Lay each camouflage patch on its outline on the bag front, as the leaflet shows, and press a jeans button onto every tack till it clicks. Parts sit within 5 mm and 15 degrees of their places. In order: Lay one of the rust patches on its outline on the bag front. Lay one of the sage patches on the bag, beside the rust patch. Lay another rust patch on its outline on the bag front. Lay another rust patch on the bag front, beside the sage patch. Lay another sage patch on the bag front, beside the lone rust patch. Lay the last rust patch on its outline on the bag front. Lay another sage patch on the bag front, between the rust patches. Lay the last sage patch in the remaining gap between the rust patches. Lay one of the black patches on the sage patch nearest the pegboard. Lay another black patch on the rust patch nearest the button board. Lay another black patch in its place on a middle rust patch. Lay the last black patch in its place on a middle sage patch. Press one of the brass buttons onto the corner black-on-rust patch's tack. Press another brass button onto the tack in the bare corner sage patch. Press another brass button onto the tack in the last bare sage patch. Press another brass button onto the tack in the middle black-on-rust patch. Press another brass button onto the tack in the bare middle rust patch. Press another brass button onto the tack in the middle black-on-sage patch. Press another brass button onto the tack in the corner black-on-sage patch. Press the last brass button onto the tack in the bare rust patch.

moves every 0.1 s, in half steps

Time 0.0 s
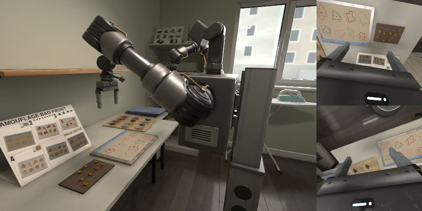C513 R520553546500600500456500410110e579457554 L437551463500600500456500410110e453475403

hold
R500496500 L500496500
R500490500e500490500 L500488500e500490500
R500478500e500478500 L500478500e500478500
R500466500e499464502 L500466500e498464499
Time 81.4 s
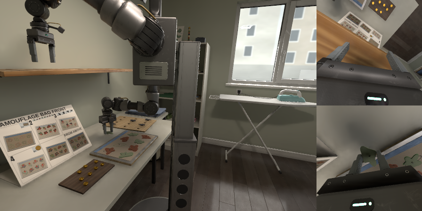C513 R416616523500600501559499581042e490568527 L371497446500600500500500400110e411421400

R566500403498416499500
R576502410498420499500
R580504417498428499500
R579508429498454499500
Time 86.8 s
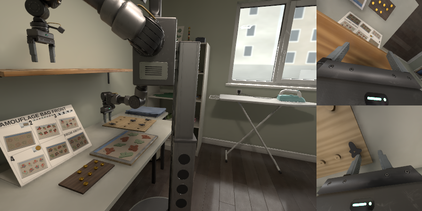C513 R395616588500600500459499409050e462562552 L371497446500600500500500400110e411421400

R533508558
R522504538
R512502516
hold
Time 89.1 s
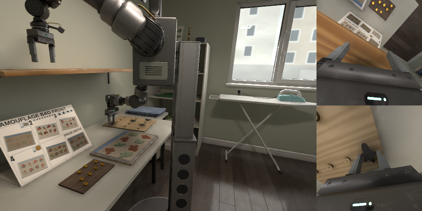C513 R399622597500600500457500409043e462562553 L371497446500600500500500400110e411421400

R505454456500478500500
R509466419500454500500
R515484386500432500500
R523498363498418499500
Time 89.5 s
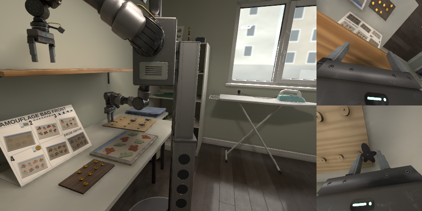C513 R401616583500600501484501401043e470565549 L371497446500600500500500400110e411421400

R531500359498416499500
R541502360498416499500
R552502365500416500500e575510464
R568502374498414499500e586506471
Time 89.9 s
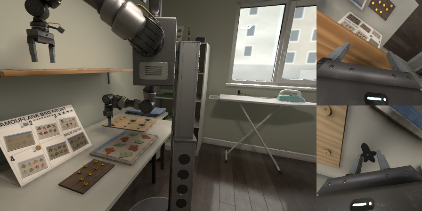C513 R408616556500600501539501408043e484568540 L371497446500600500500500400110e411421400

R585500387498414499500e595502474
R607500406498414499500e610496472
R622502431500416500500e624486476
R631502463500418500500e631476478
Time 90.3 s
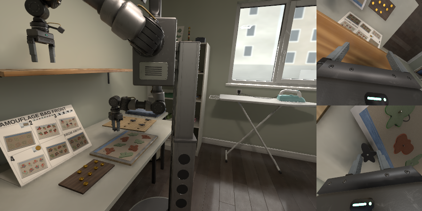C513 R427616538500600501583501444043e505567536 L370497446500600500500500400110e411421400

R630504490498428499500e628468475
R616506509499454498500e612464474
R597508518
R566506517
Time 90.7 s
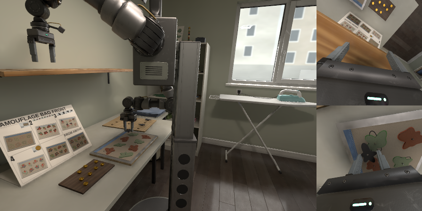C513 R450616538500600500597500475043e527560531 L371497446500600500500500400110e411421400

R540504514
R519502508
hold
hold
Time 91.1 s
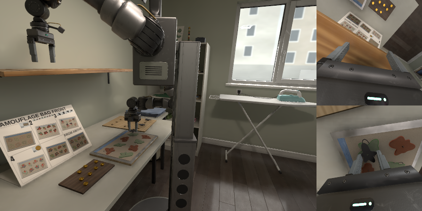C513 R456617539500600500597500475043e532558529 L371497446500600500500500400110e411421400

hold
hold
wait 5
R500512500
R500524500
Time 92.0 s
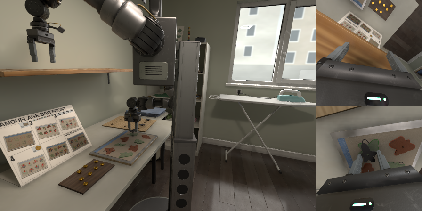C513 R455618539500600500597500475043e532558530 L371497446500600500500500400110e411421400

R500526500499498502500
R500520500
R502516499
R502514501500500500510
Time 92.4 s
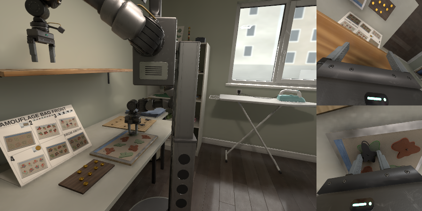C513 R456622539500600500597500476043e532558529 L371497446500600500500500400110e411421400

R500510500500500500508
hold
hold
R500496500
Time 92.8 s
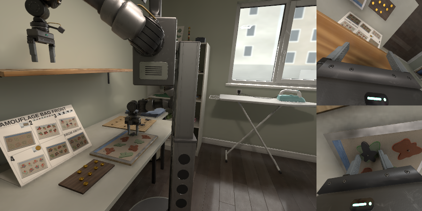C513 R455624539500600500597500476053e532558530 L371497446500600500500500400110e411421400

R500484500
R499470502500502500500
R486464513500512500500
R471464529501528498500
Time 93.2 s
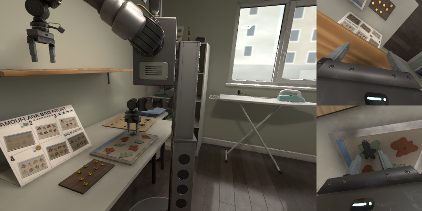C513 R455619540500600500596500473051e532558528 L371497446500600500500500400110e411421400

R452476551501552498500
R441488568500570500500
R448498587500582500500
R465500600500586500500
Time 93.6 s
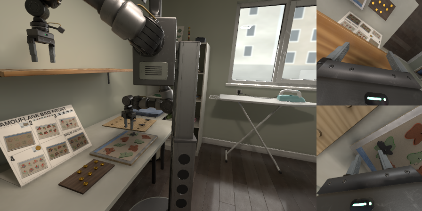C513 R445616552500600499577500436051e518563527 L370497446500600500500500400110e411421400

R490500607502586501500
R514500608502586501500
R538500605502586499500
R554498601501586498500
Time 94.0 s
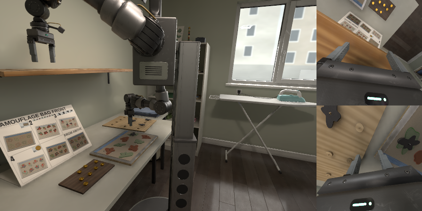C513 R446616573500600499529500404051e509566529 L371497446500600500500500400110e411421400

R569500593501582498500
R575502584502572501500
R576508574502546499500
R569508564502520499500
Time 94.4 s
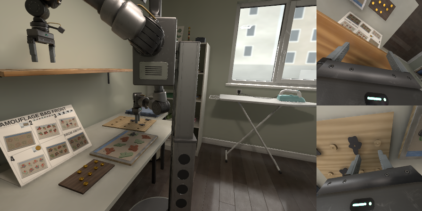C513 R459616589499600499482499402051e505566529 L371497446500600500500500400110e411421400

R553508547
R535506529
R519504514
hold
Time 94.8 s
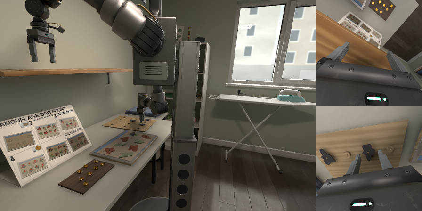C513 R467618596500600500480500402051e503567529 L371497446500600500500500400110e411421400

hold
hold
hold
R501516502
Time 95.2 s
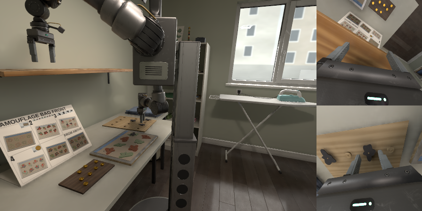C513 R467618596500600500480500402051e503567529 L371497446500600500500500400110e411421400

R501532502
R499538502
R498530499
R500518500
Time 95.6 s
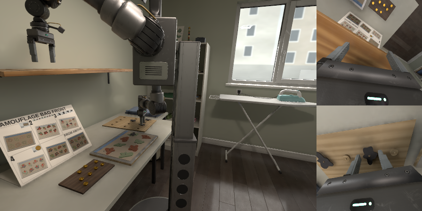C513 R467624597500600500480500402051e500567528 L371497446500600500500500400110e411421400

R500508500
hold
hold
R500500500500500500460
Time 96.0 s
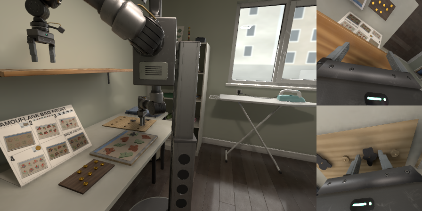C513 R467625597500600500480500402051e499567527 L371497446500600500500500400110e411421400

R500500500500500500460
R500500500500500500460
R500500500500500500490
R500498500500500500490
R501486498500500500490
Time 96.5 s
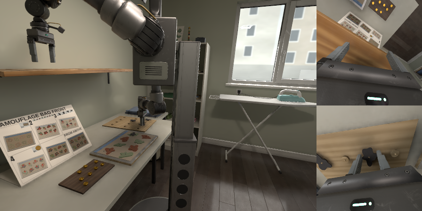C513 R467625597500600500480500402043e499567527 L371497446500600500500500400110e411421400

R497470495
R483456480
R466452461e546496513
R447466432
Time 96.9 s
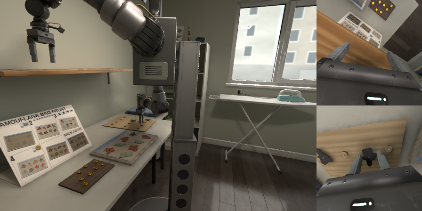C513 R464618593500600501480501402043e505567529 L371497446500600500500500400110e411421400

R436484411
R434496397
R438500392
R443500388
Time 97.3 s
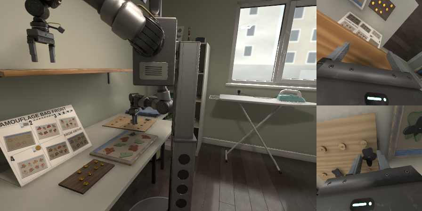C513 R452616575501600501480501402043e514565531 L371497446500600500500500400110e411421400

R451500384
R457500383498494501500
R462500381498490501500
R464500379498482501500
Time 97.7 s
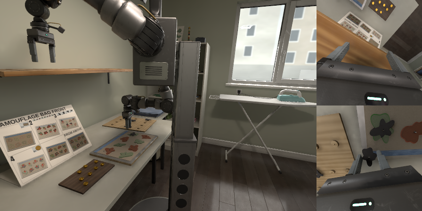C513 R444616552500600501483501401043e519564538 L371497446500600500500500400110e411421400

R469500378498476501500
R471500379498472501500
R474500376498470499500
R476498376498468499500
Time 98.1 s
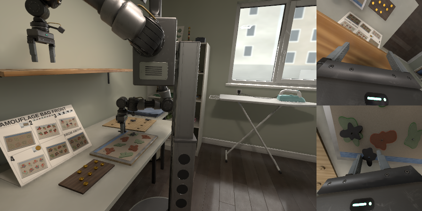C513 R438616529500600501500501400043e514565546 L371497446500600500500500400110e411421400

R478500377498468499500
R480500375498468499500
R480500375500468500500
R481500378498470501500
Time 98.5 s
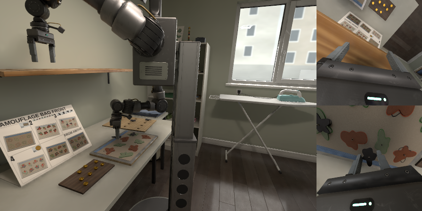C513 R435616505500600501521501402043e501567545 L371497446500600500500500400110e411421400

R483502378498472501500
R487504388498482499500
R488504405
R491504431
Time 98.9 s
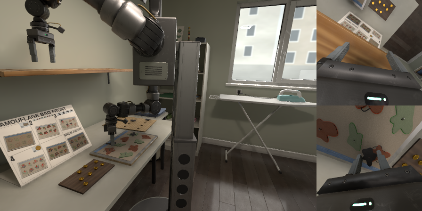C513 R432617484500600501534501406043e489568536 L371497446500600500500500400110e411421400

R496502457
R498502479
hold
R500500500
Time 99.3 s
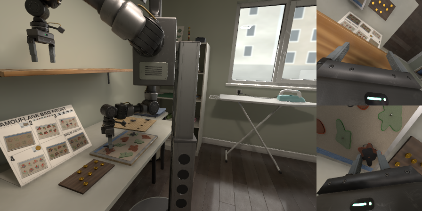C513 R432617478500600500534500406043e487568532 L371497446500600500500500400110e411421400

hold
hold
hold
R500512500
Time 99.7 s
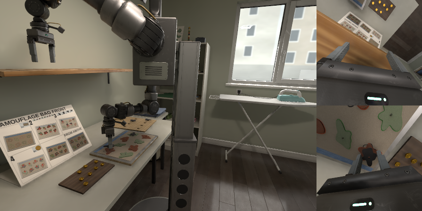C513 R432617478500600500534500406043e487568532 L371497446500600500500500400110e411421400

R500524500
R500526500
R500522500
R500516500
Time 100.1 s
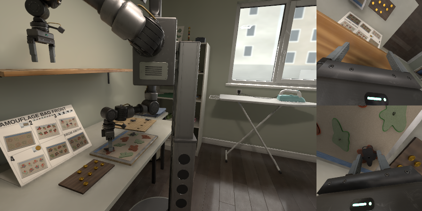C513 R432622478500600500534500406043e487568532 L371497446500600500500500400110e411421400

R502516501500498500510
R502510501500498500508
hold
hold
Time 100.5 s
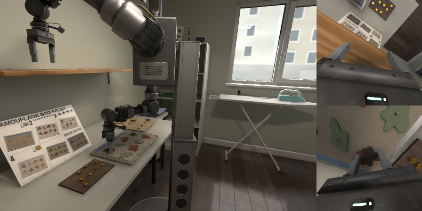C513 R432624478500600500534500406051e487568532 L371497446500600500500500400110e411421400

R500496500
R500486500
R501472502500502500520
R505464518500510500500
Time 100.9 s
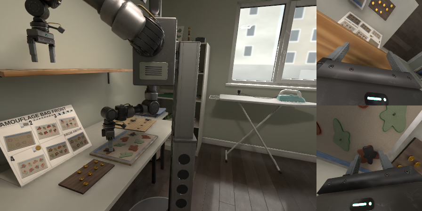C513 R432620479500600500534500406060e487568533 L371497446500600500500500400110e411421400

R514464539500522500500
R524476574500544500500
R533488601500562500500
R537498623500576500500
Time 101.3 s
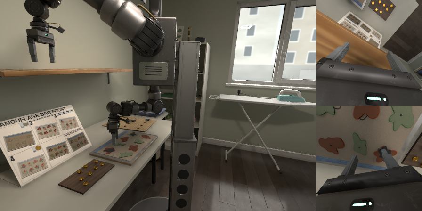C513 R437616494500600500502500400071e494568542 L371497446500600500500500400110e411421400

R535500631500580500500
R534500635502580501500
R530500634502580501500
R527500637502580501500
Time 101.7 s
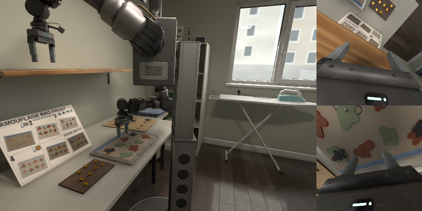C513 R443616520500600499450499413071e510565553 L371497446500600500500500400110e411421400

R524500638502580501500
R520500639502582499500
R516502638502582499500
R512502639502580501500e506502464
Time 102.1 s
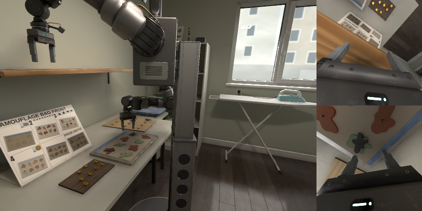C513 R446616547500600499412500452071e521562548 L371497446500600500500500400110e411421400

R510502638502580501500
R505502639502580501500
R503502640501582498500
R498502641501582498500
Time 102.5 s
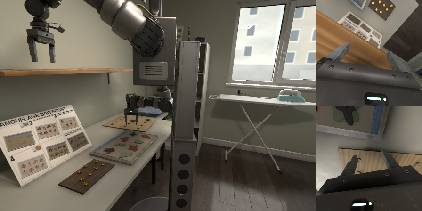C513 R448615574500600499400500504071e516564543 L371497446500600500500500400110e411421400

R493502640502580499500
R489502636502580499500
R487500638502578499500
R484502633500572500500
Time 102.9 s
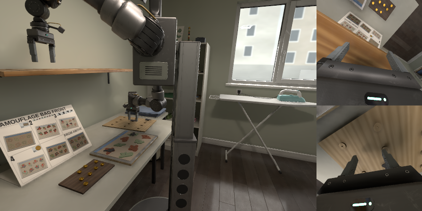C513 R446616600500600500416500554071e501566552 L371497446500600500500500400110e411421400

R482504626500562500500
R483508608500540500500
R485508587
R489508559
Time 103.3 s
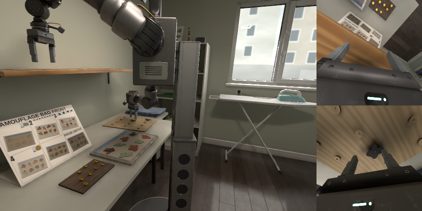C513 R443617620500600500431500573071e485564561 L370497446500600500500500400110e411421400

R491504537
R496502515
R496500505
hold
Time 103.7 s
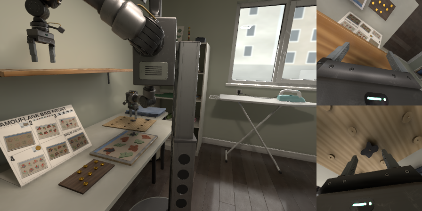C513 R442617624500600500431500572071e480563563 L371497446500600500500500400110e411421400

hold
hold
R499518498
R497534497
R495538494
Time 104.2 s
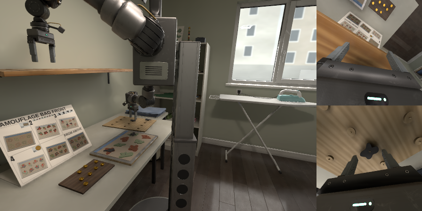C513 R442621624500600500431500572071e478563561 L371497446500600500500500400110e411421400

R497530497
R500520500
R500510500500500500460
R502504499500500500460
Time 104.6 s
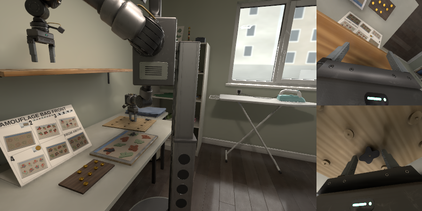C513 R442625623500600500431500572071e474563559 L371497446500600500500500400110e411421400

R501500498500500500460
R500498500500500500460
R500496500500500500490
R500484500500500500490
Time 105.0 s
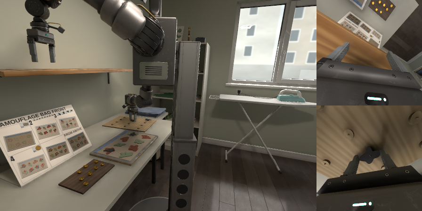C513 R442625623500600500431500572062e474563559 L371497446500600500500500400110e411421400

R501470496500498500490
R499458483502490501500
R498454464500476500500
R494466434500452500500
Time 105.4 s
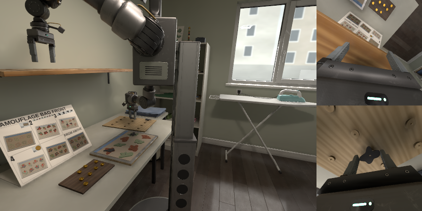C513 R441618620500600501426500567062e482564561 L371497446500600500500500400110e411421400

R493484408498432499500
R493498390498418499500
R494500384498414499500
R498500385500412500500
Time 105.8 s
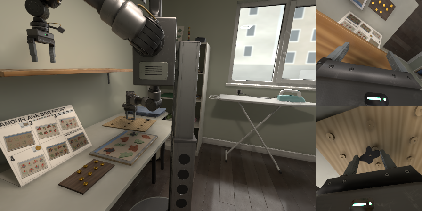C513 R440616601501600500403500523062e495566552 L371497446500600500500500400110e411421400

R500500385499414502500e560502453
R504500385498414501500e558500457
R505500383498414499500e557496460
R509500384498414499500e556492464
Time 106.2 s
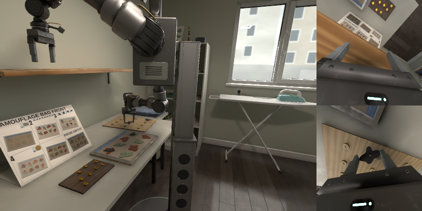C513 R441616578500600501406500465062e507566544 L371497446500600500500500400110e411421400

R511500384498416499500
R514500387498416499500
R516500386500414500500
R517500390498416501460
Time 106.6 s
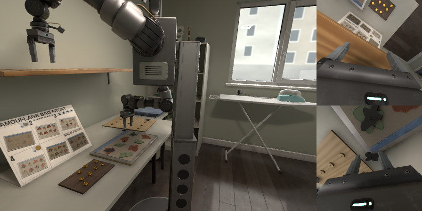C513 R443616556501600501440501420052e518564542 L371497446500600500500500400110e411421400

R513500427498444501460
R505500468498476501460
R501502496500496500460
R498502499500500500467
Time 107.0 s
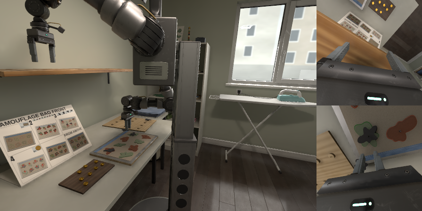C513 R445616547500600500462500407019e522563542 L371497446500600500500500400110e411421400

hold
hold
R495500509500500500540
R492500521500500500540
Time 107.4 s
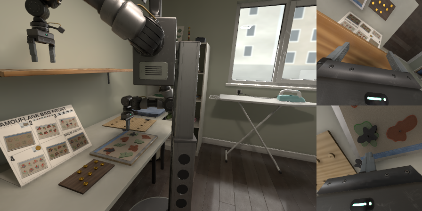C513 R445616547500600500462500407000e521563542 L371497446500600500500500400110e411421400

R483500537500500500540
R478502548500500500540
R476504553500500500540
R479506552500500500540
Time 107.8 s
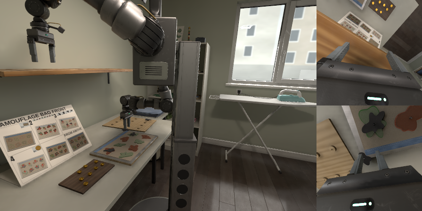C513 R441616555500600500462500407045e516565539 L371497446500600500500500400110e411421400

R483506539500500500540
R488504526
R494502513
hold
